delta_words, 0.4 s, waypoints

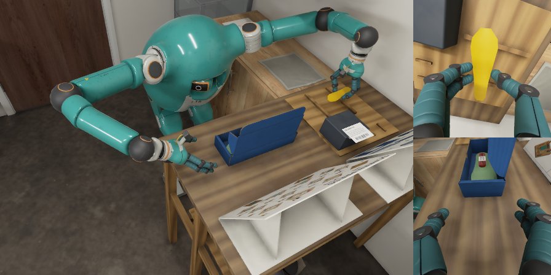R 37 800 645, 75 53 40, 47 0 -88, 116, tips 0 -67 146, 12 66 147, -12 66 147. L 580 750 945, 1 100 -2, -64 2 77, 29, tips 0 23 146, 12 -24 147, -12 -22 147. Base. Camera 1716, 5 74 67, 100 -7 0

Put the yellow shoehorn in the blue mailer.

R right 0 close 1i500500500m500500500 L left 146 up 1 near 41 tipnear 3 ccw 5 tipleft 1 close 15t500495498i500505499m500504499 B500500500
